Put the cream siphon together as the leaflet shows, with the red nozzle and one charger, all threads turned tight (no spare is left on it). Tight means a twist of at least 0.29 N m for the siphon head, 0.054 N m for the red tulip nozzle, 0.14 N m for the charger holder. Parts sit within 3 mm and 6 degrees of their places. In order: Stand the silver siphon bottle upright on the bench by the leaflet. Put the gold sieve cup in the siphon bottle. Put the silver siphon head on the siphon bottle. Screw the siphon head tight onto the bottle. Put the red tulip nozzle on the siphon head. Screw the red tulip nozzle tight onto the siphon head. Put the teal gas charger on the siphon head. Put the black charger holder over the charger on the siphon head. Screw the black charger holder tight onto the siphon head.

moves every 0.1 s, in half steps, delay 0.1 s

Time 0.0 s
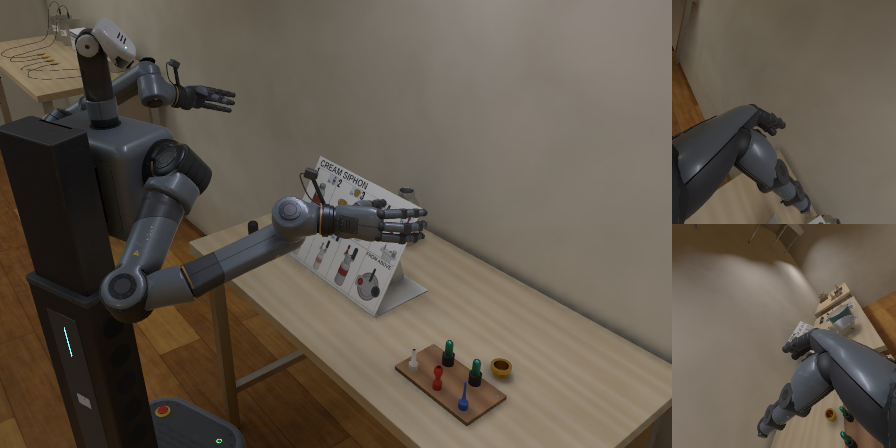C530 R535657534579516559561489422096t517487622i529606624m506607625r482607621e402685502 L423652696597526501507476403096t517513622i529394624m506393625r482393621e299669688

hold
E510501
E534502
E567504
E599506
E621507
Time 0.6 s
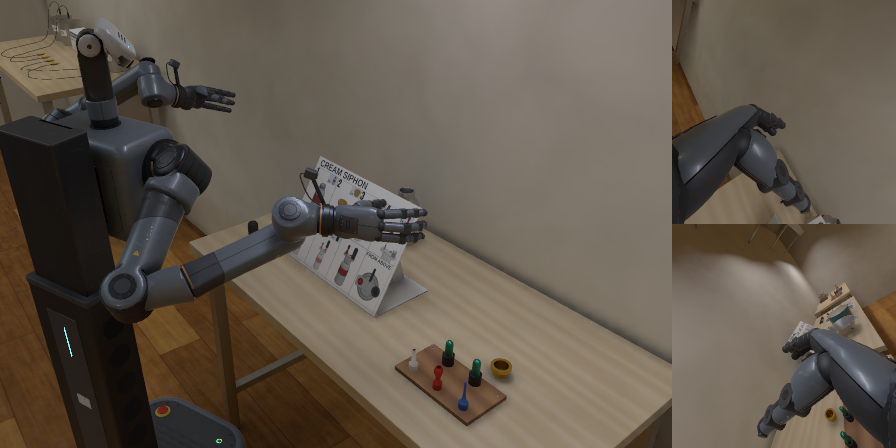C530 R535657534579516559561489421096t517487622i529606624m506607625r482607621e402685502 L423652696597526501507476403096t517513622i529394624m506393625r482393621e299669688

E628507
E617507
E591505
E555503
hold
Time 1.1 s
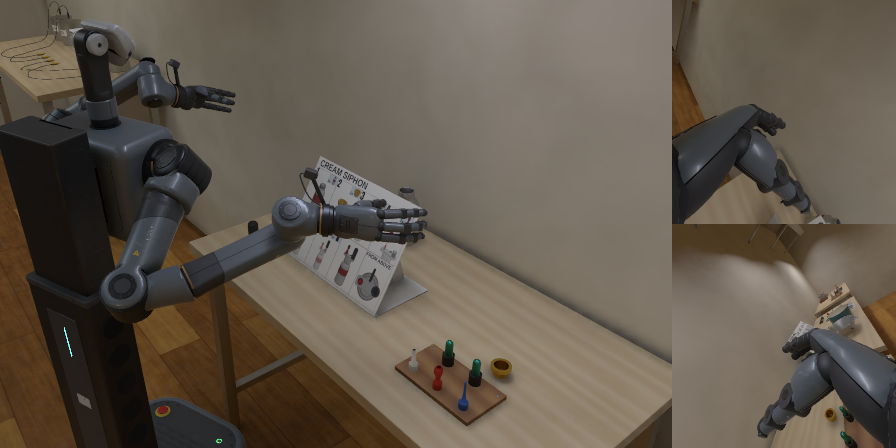C530 R535657534579516559561489421096t517487622i529606624m506607625r482607621e402685502 L423652696597526501507476403096t517513622i529394624m506393625r482393621e299669688

hold
hold
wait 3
R500498500 L500498500
R500492500e500492500 L500492500e500492500
R500480500e500480500 L500480500e500480500
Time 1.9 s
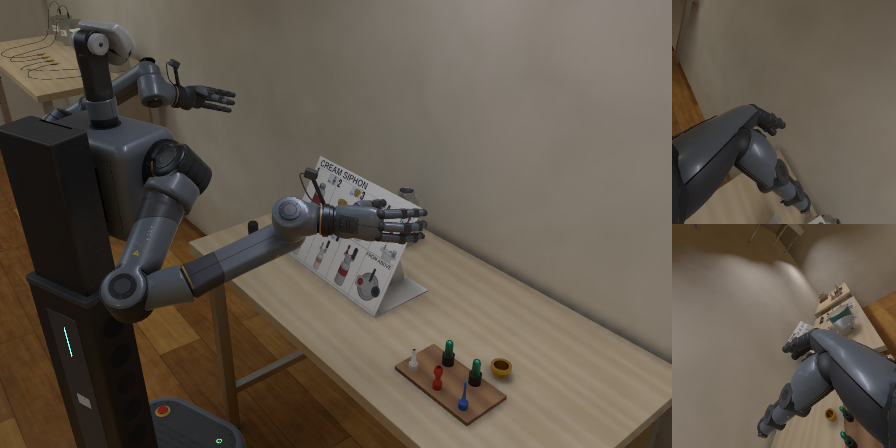C530 R535657534579516559561489421096t517487622i529606624m506607625r482607621e402685502 L423652696597526501507476403096t517513622i529394624m506393625r482393621e299669688

R500468500e500466500 L500466500e500466500
R500456500e502456499 L500456500e501458502
R500446500e502450496 L500446500e504452502
R500448500e502452496 L500448500e501452502
R500456500e500456500 L500456500e500456500
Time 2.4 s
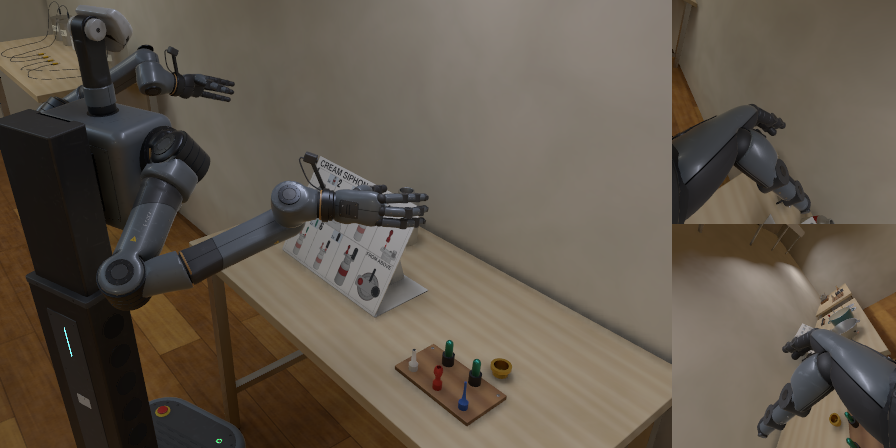C530 R535647534579516559561489421096t517487622i529606624m506607625r482607621e402676502 L423642696597526501507476403096t517513622i529394624m506393625r482393621e300660689

R500456500e500456500 L500456500e500456500
R500456500e500458500 L500456500e500456500
R499458498e500460500 L500458500e500458500
R499458498e498460501 L500460500e500460500
R500458500e500458500 L500458500e499458498
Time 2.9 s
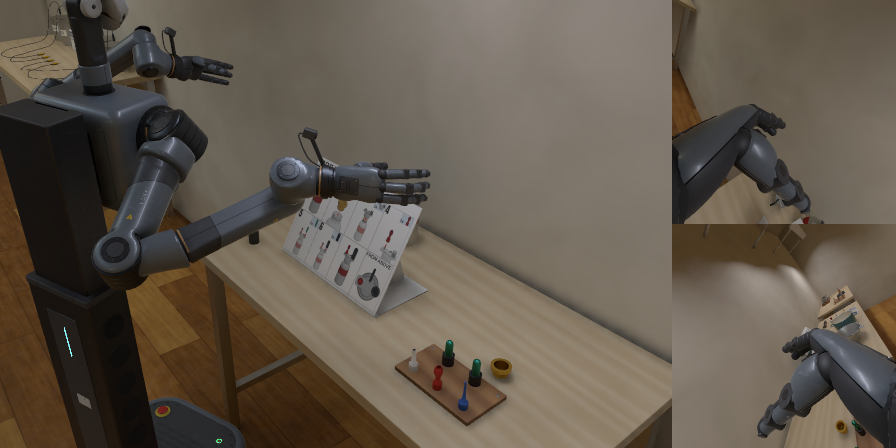C530 R535635534579516559561489421096t517487622i529606624m506607625r482607621e403664501 L423630696597526501507476403096t517513622i529394624m506393625r482393621e300648689

R500458500e500458500 L499458498e499458498
R500460500e500460500 L499460498e499460498
R500458500e500460500 L500460500e500460500
R500464500e499462503 L500464500e499460498
R500476500e495472508 L500476500e495468496
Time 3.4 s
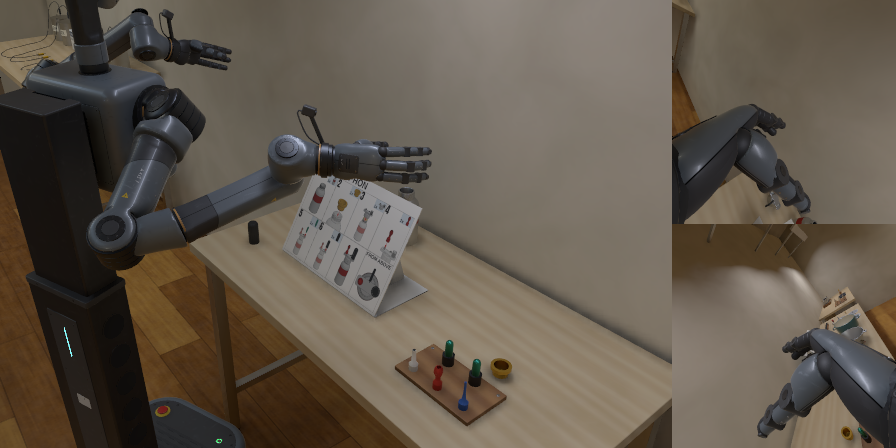C530 R535624534579516559561489421096t517487622i529606624m506607625r482607621e403652501 L423619696597526501507476403096t517513622i529394624m506393625r482393621e300637689

R500490500 L500488500
hold
hold
hold
hold
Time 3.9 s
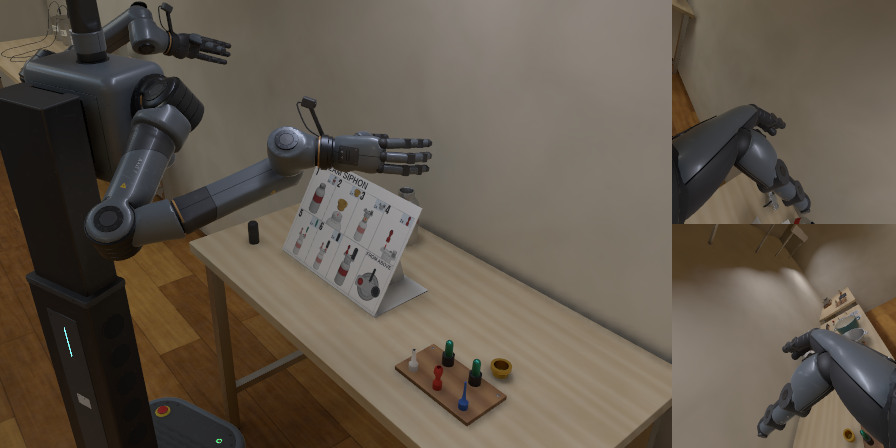C530 R535621534579516559561489421096t517487622i529606624m506607625r482607621e402649502 L423616696597526501507476403096t517513622i529394624m506393625r482393621e299633688

hold
B500500497
B500500490
B500500481
L500500500 B500500473
R501500497 L502500499 B500500466
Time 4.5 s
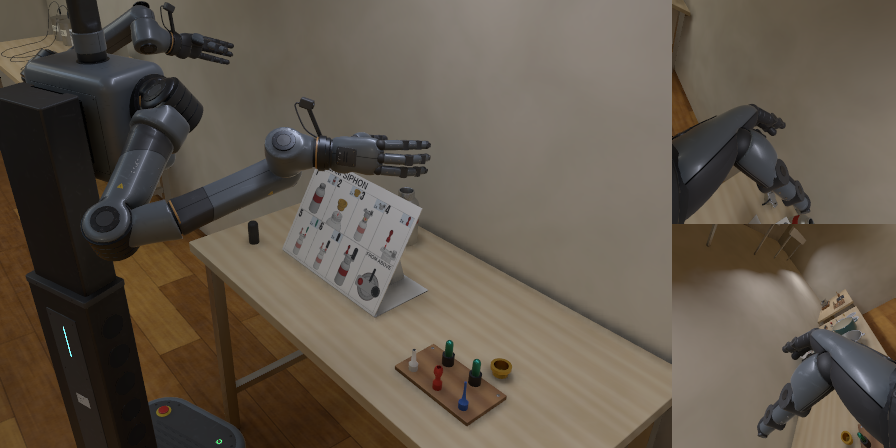C530 R534620530581516557559489420096t517487622i529606624m506607625r482607621e400649501 L426615695597526499505476403096t517513622i529394624m506393625r482393621e302633690

B500500459
R498500497 B500500453
B500500447
R499498498 L502500499 B500500441
B500500436
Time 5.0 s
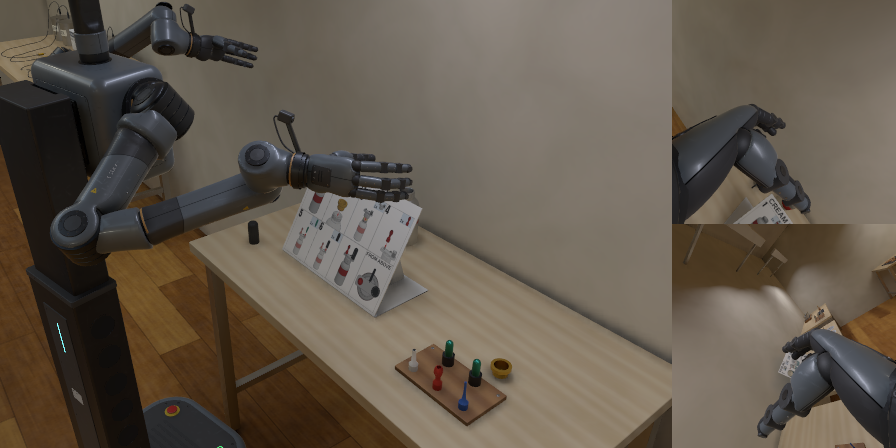C530 R524621504588516544546489412096t517487622i529606624m506607625r482607621e387649497 L444615684595526484490476404096t517513622i529394623m506393625r482393621e320633698

B500500430
B500500426
R498500499 B500500422
B500500419
B500500417
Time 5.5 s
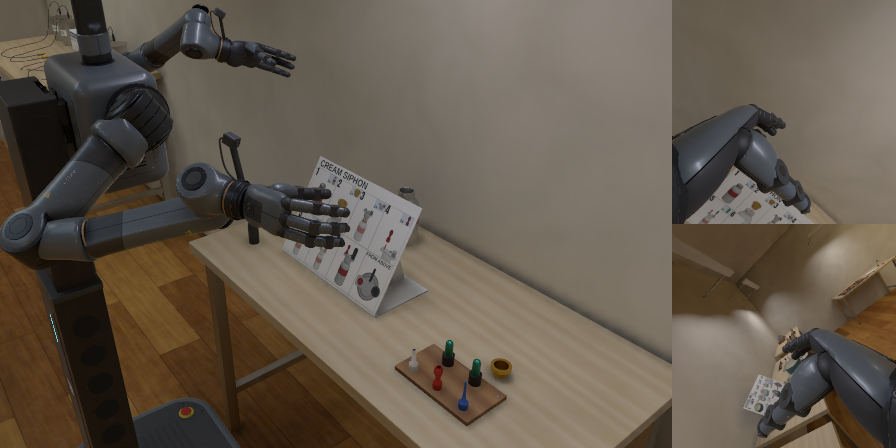C530 R499620466597516520521489403096t517487622i529606624m506607625r482607621e365649494 L468616660588526459465476409096t517513622i529394623m506393625r482393621e353633706

B500500415
B500500415
B500500414
B500500415
B500500416
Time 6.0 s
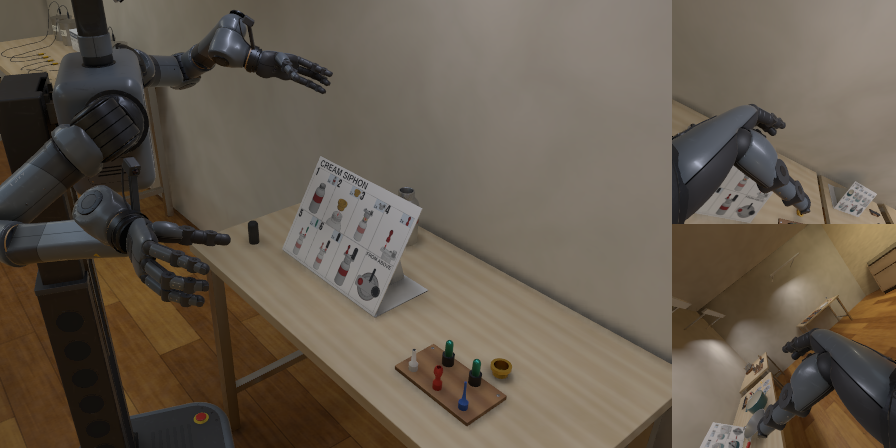C530 R458620430598516489490489401096t517487622i529606624m506607625r482607621e339648499 L488616624571526434439476425096t517513622i529394623m506393625r482393621e393633704

B500500416
B500500420
B500500423
B500500428
B500500431
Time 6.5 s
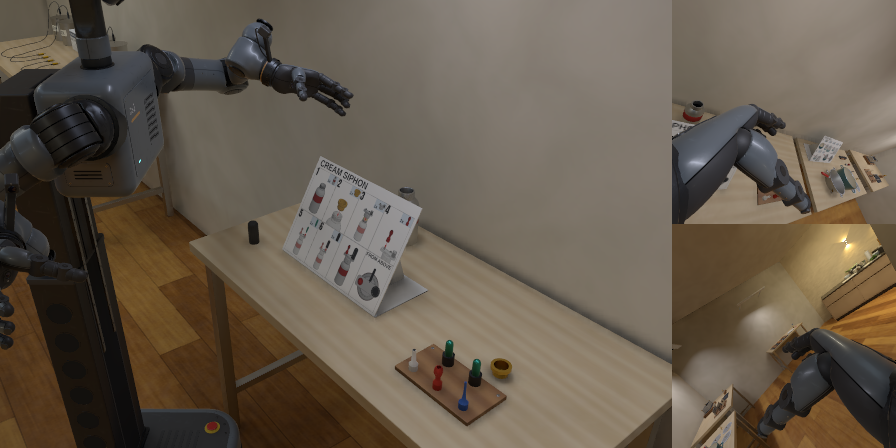C530 R409620409590516460461489408096t517487622i529606623m506607625r482607621e317648510 L496616586548526416419476446096t517513622i529394623m506393625r482393621e429633690

B500500437
B500500443
R502500500 B500500449
B500500456
B500500463
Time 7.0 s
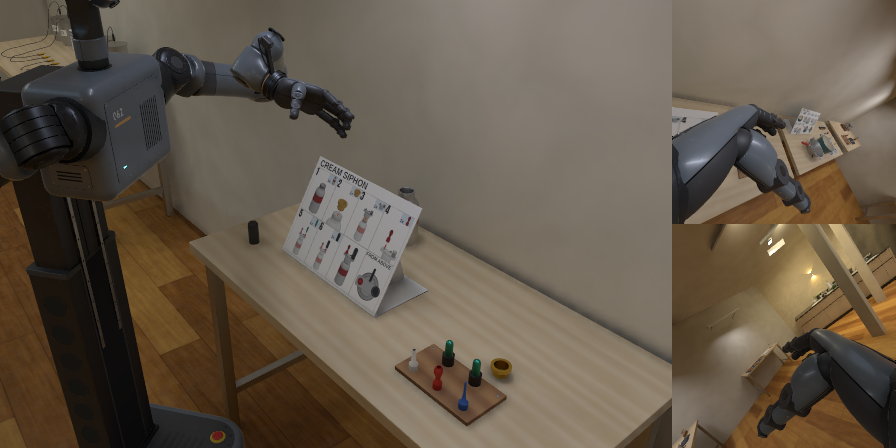C530 R370620404579516441442489420096t517487622i529606623m506607625r482607621e302649523 L495615556528526407409476466096t517513622i529394623m506393625r482393621e453633673

B500500470
R503498501 B500500477
L501500502 B500500484
R503500501 L501500504 B500500492
B504500498
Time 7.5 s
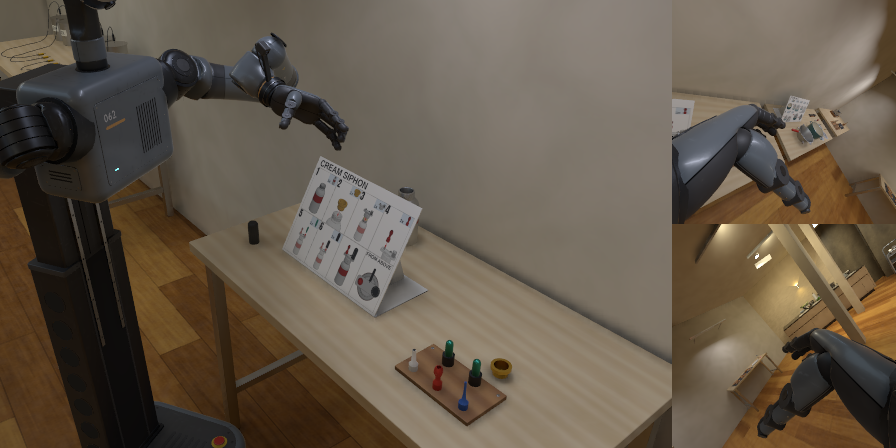C530 R352620404572516433433489426096t517487622i529606623m506607625r482607621e297649530 L491615542518526405406476476096t517513622i529394623m506393625r482393621e462633663

B514500501
B527500501
B540500501
L515506494 B551500500
B558500500
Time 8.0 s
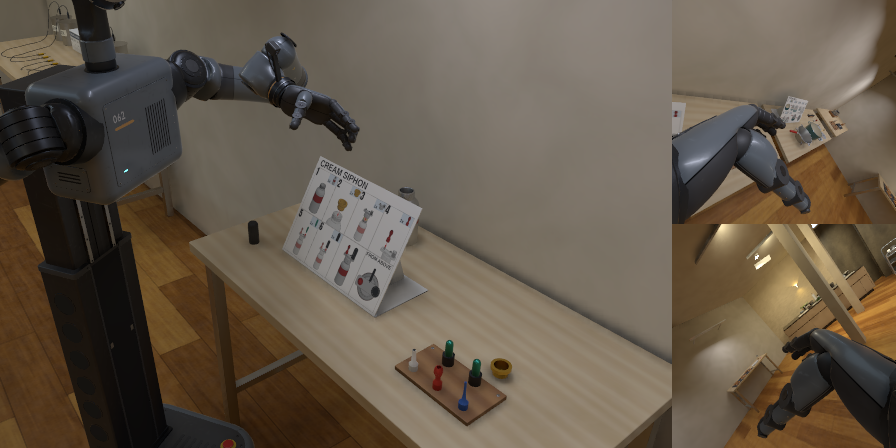C530 R359620401572515432433489426096t517487622i529606623m506607625r482607621e306649526 L499615539518525405406476476096t517513622i529394623m506393625r482393621e472633660

B563500500
B563500500
B560500500
B555500500
B546500500
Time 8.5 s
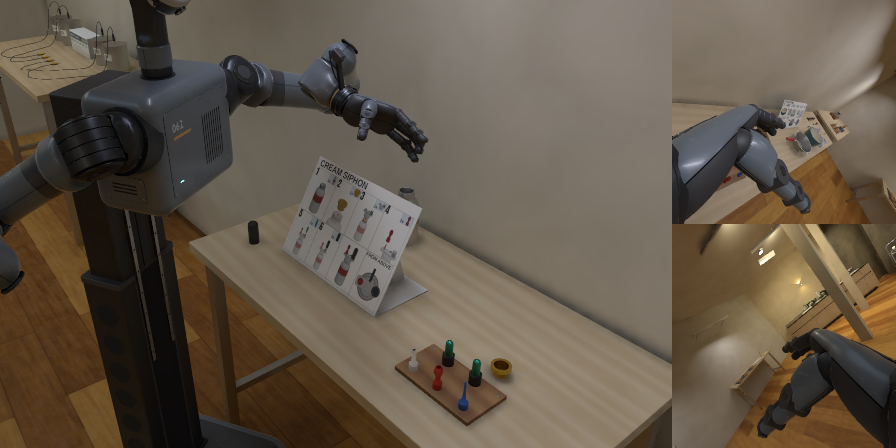C530 R391621389572516432433489426096t517487622i529606623m506607625r482607621e337649515 L532616527518526405406476476096t517513622i529394623m506393625r482393621e502633648

B535500500
B521500500
B508500501
B502500505
B502500514
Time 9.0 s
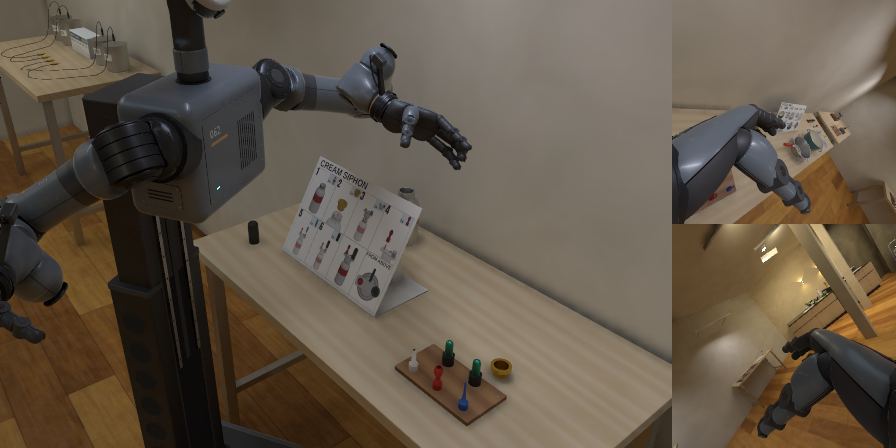C530 R408621383572516432433489426096t517487622i529606623m506607625r482607621e352649509 L548616521517526405406475476096t517513622i529394623m506393625r482393621e517633642

B504500525
R512500498 B507500536
L511504501 B509500544
B511501552
R501498502 B512501559
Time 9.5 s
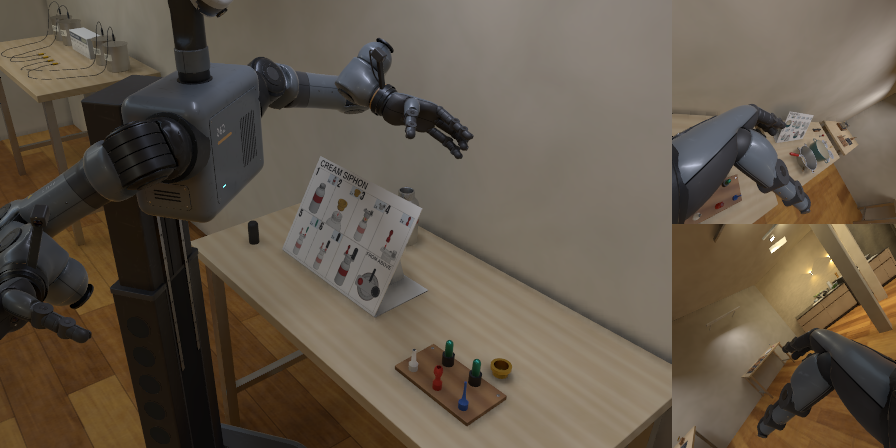C530 R426621382578516440441489420096t517487622i529606623m506607625r482607621e359649501 L552616533527526407409476467096t517513622i529394623m506393625r482393621e511633651

B513501564
B514501570
B515501575
R504500500 B516501579
L502500504 B516501581
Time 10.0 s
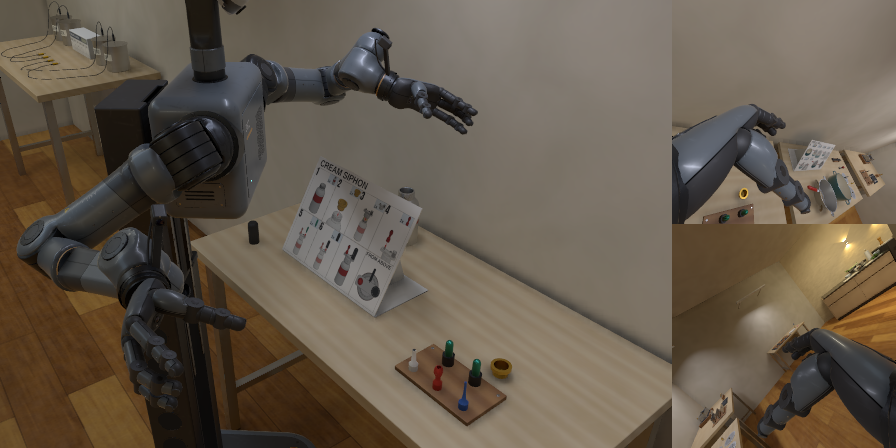C530 R476620387591516461462489408096t517487622i529606623m506607625r482607621e382649486 L561615564549526417420476446096t517513622i529394623m506393625r482393621e492633668

B517501582
B517502583
B516502581
B516502579
B515501575
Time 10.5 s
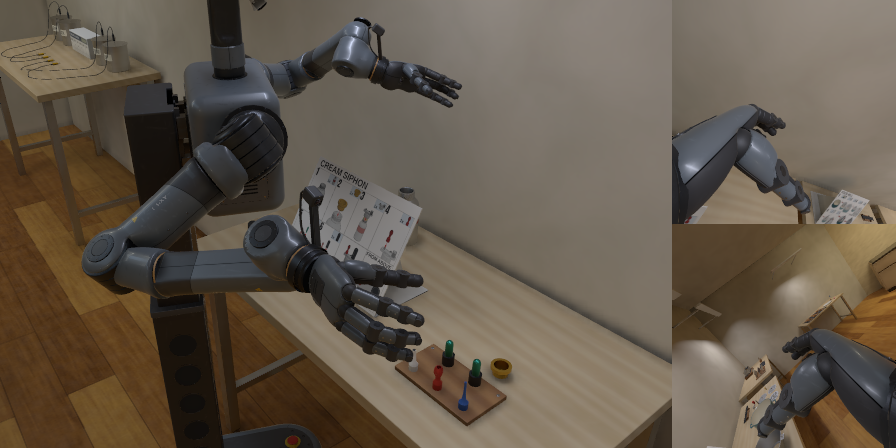C530 R534620410598516490492489401096t517487622i529606623m506607625r482607621e415649476 L561615605572526435440476424096t517513622i529394623m506393625r482393621e464632683

B514501570
B513501566
B513501560
L499500497 B511501553
R498500499 L501500498 B509501544
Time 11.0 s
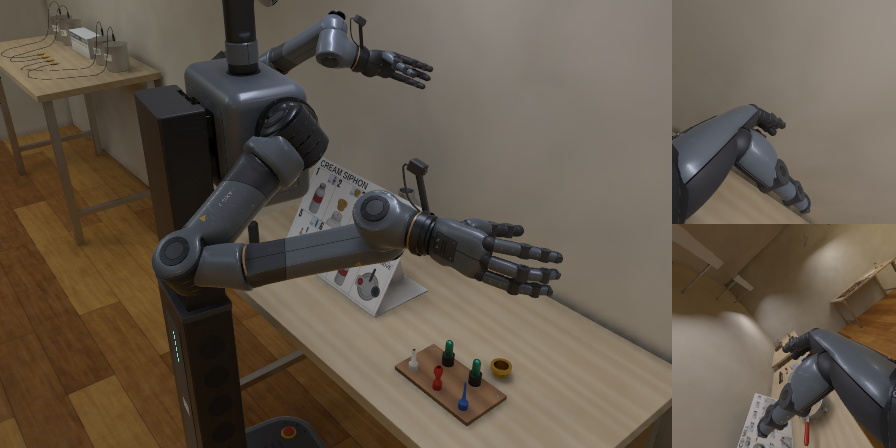C530 R576620442598516515517489402096t517487622i529606623m506607625r482607621e443649475 L552615638586526456461476411096t517513622i529394623m506393625r482393621e438632688

B507501536
L500498497 B505501527
R497500498 B503501517
R496500495 L500500497 B502501508
hold
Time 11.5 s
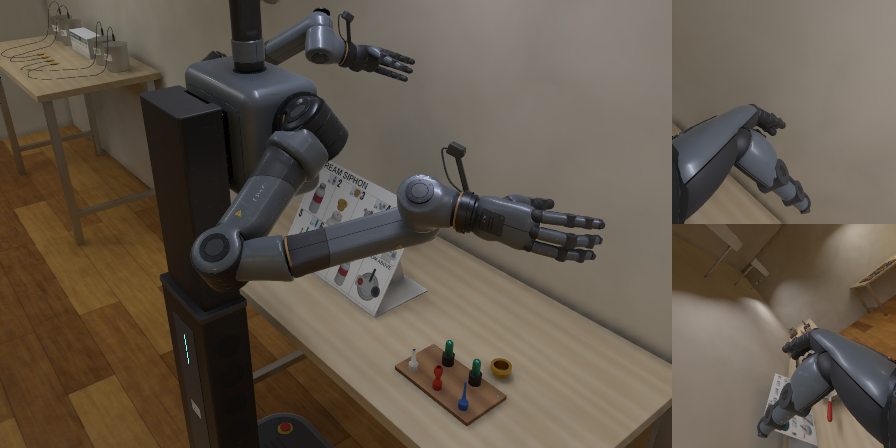C530 R592620461595516527529489405096t517487622i529606623m506607625r482607621e456649478 L544615652591526467473476407096t517513622i529394623m506393625r482393621e425633688

hold
hold
hold
hold
hold
B500500500
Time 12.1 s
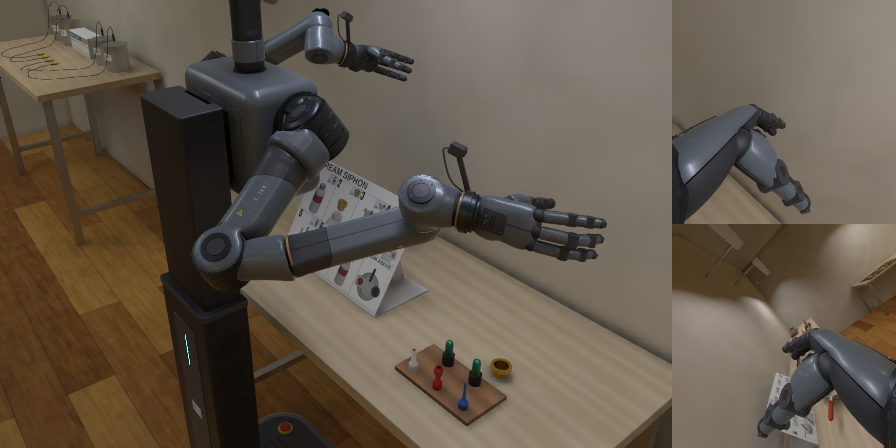C530 R592620461595516527529489405096t517487622i529606623m506607625r482607621e457649478 L544615652591526467473476407096t517513622i529394623m506393625r482393621e425633688

Rr500495501
Rr502473499
Rr505441478
Rr504441453
Rr502464448
hold
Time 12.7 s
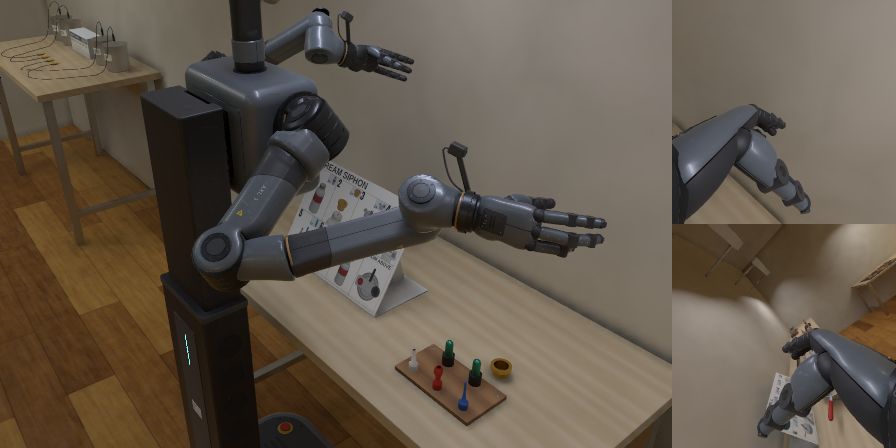C530 R592620461595516527529489405096t517487622i529606623m506607625r487550601e457649478 L544615652591526467473476407096t517513622i529394623m506393625r482393621e425633688

hold
hold
R504518521500494500500t500504501i500496501m500496500
R506538543500488500500t500505501m500495500
R508558563500482503500t500506502i500496501m500495500
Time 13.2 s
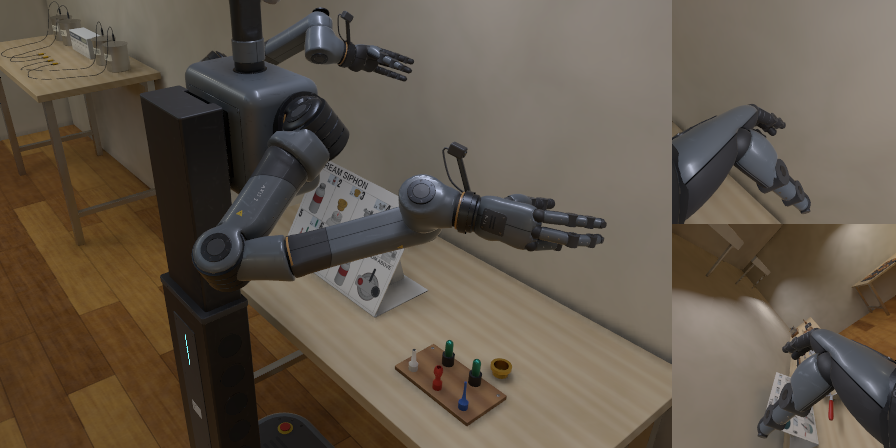C530 R593622463594516529531489406096t517488622i529605624m506606625r487540567e456650478 L544615652591526467473476407096t517513622i529394623m506393625r482393621e425633688

R510570577500476503500t500506501i499494500m500495500
R510580587499470504500m500495500
R510584593499466504500m500496500
R509584597499462504500
R508584599499460507500
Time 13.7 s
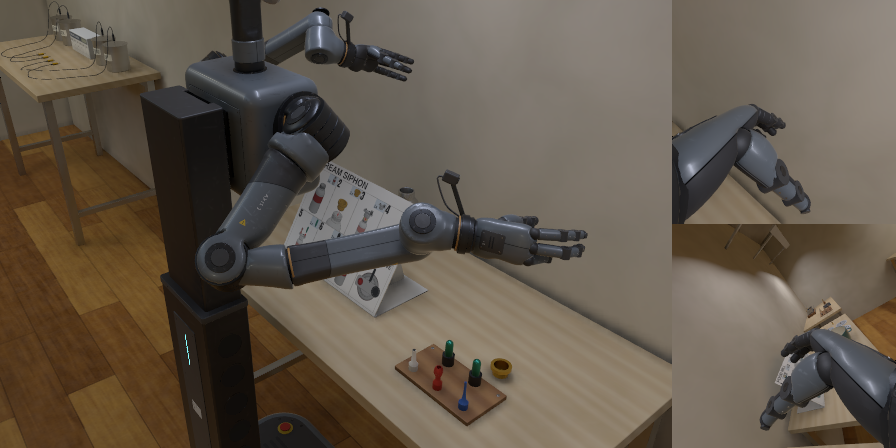C530 R595640485585518550552489415086t517495623i528596625m506598625r487540567e455656486 L544615652591526467473476407096t517513622i529394623m506393625r482393621e425633688

R507580600499458507500t500499499
R507580600498456506500t500501500i500498500m500497500r500500499
R506576605495454506500t500501500i500501500m500499500
R505574606494452508500t500501500i500501500
R503572608494450508500m500501500
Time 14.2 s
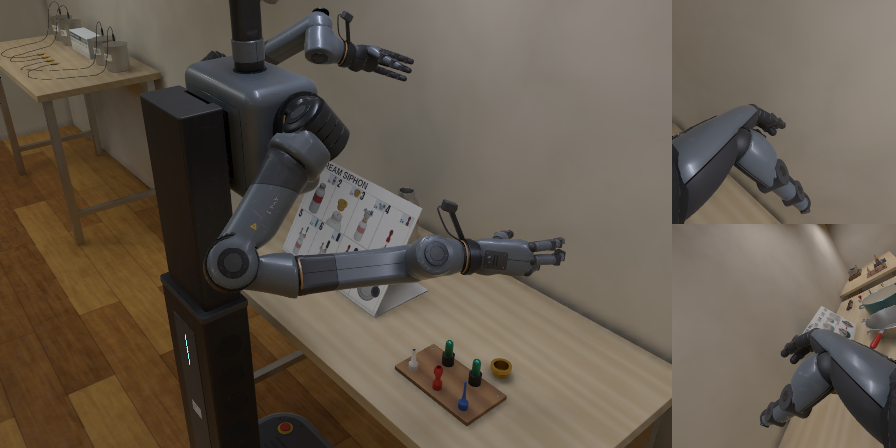C530 R596662514559523577580491441083t517496624i528596624m506596625r487540566e459654480 L544615652591526467473476407096t517513622i529394623m506393625r482393621e425633688

R502570612494450508500r500500501
R501566614492450507500
R500562615491450505500e611490463
R497558618489450504500
R496554620489450504500
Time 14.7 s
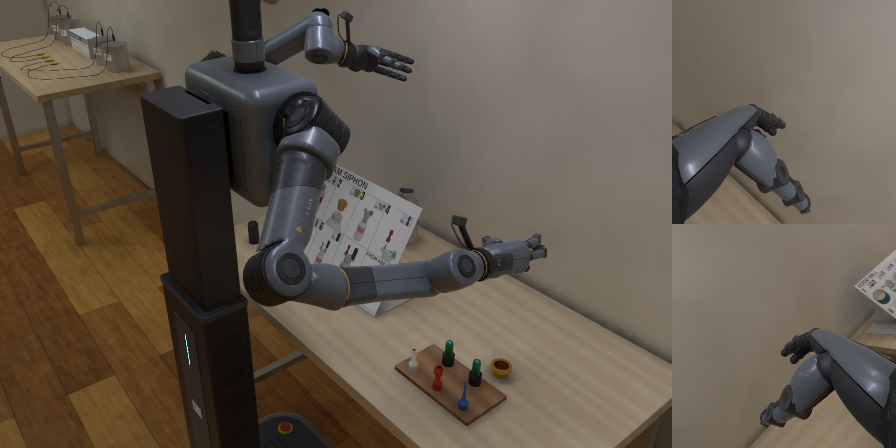C530 R594680545518530594598493483084t517497624i528597624m506597625r487540567e483650467 L544615652591526467473476407096t517513622i529394623m506393625r482393621e425633688

R495550624488450503500
R494548626486452502500
R488542627484454500500
R487538628483454499500
R484534628483456496500
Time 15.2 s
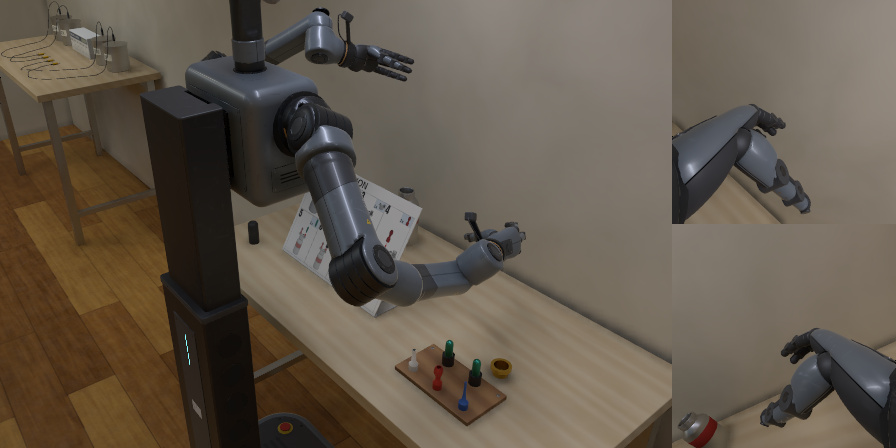C530 R590694578476540589596495528084t517497624i528597624m506597625r487540567e518649469 L544615652591526467473476407096t517513622i529394623m506393625r482393621e425633688

R483528630482458493500
R479524632481458492500e620482593
R476518629482460491500
R472512631483462489500
R468506633483466486500
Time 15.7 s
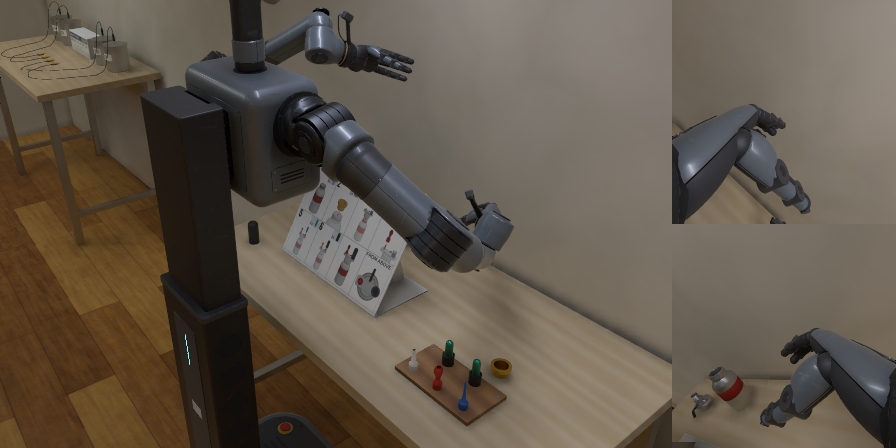C530 R582702612447554566577498564084t517497624i528597624m506597625r487540567e551646492 L545616652591526467473476407096t517513622i529394623m506393625r482393621e425633688

R463502632484468485500
R458498633485468483500
R453494629487472482500
R450492627487474482500
R447492614488478483500e505474625
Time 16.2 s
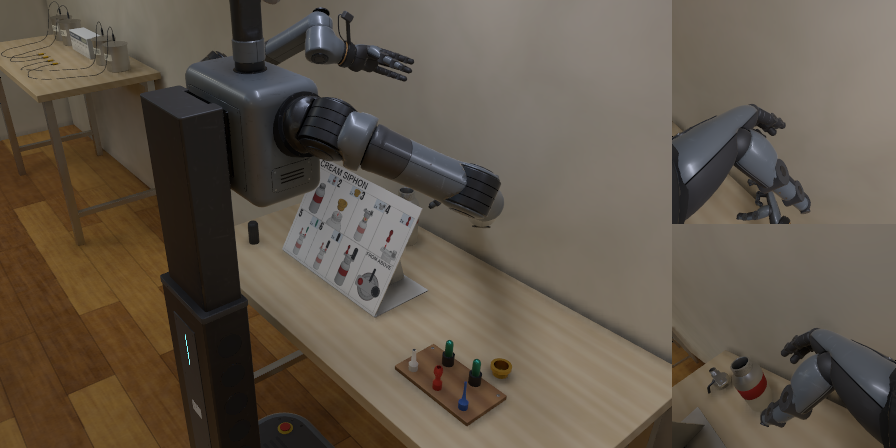C530 R571704646439569539553499585084t517497624i528597624m506597625r487540567e568639527 L545616652591526467473476407096t517513622i529394623m506393625r482393621e425633688

R448496597491482485500e493484607
R459510567496488489500
R469516545498492493500
R482514519498496496500
R493504505
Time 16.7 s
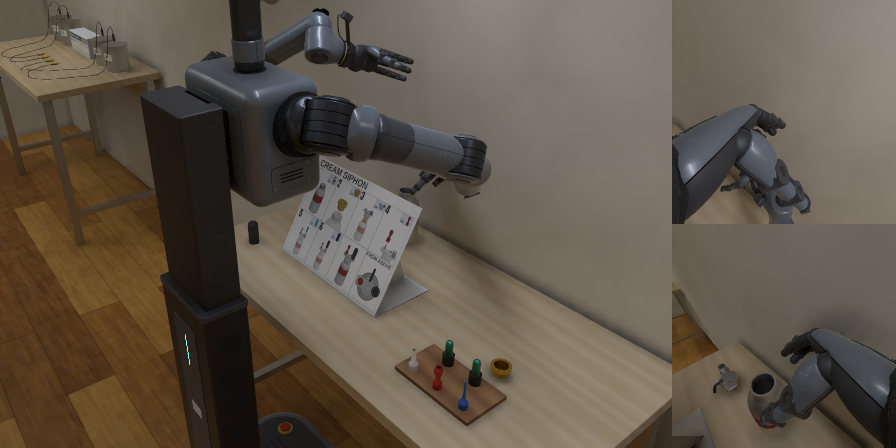C530 R560705668443578525540500592084t517497624i528597624m506597625r487540567e566636552 L544616652591526467473476407096t517513622i529394623m506393625r482393621e425633688

hold
hold
R486520512t500503500i500496500m500497500
R473540522t500505500i499494500m500495500
R468546521i499494500m500495500
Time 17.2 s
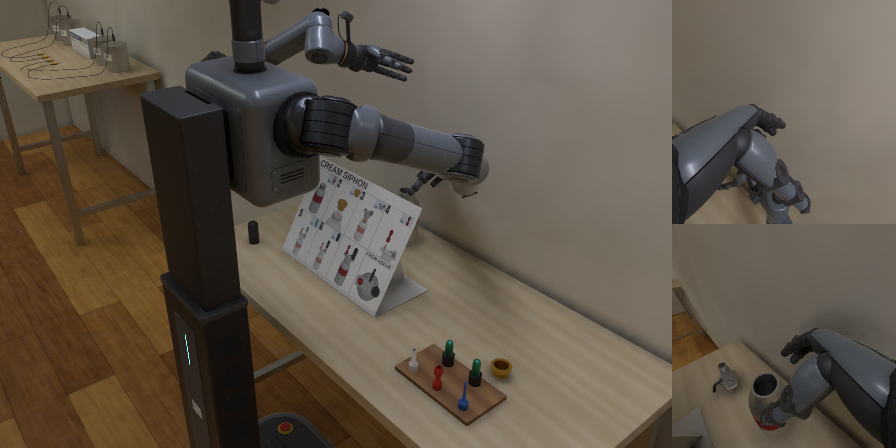C530 R558707669443579524539500592083t517497624i528596624m506596625r487540567e565637554 L544615652591526467473476407096t517513622i529394623m506393625r482393621e425633688

R473538514t500505500i499494500m500495500
R482522506t500502500i500499500m500499500
Rt500509501i500495501m500496500r500500499
Rt499502500i500499500m500498500
R500500500t500505500i500496500m500497500
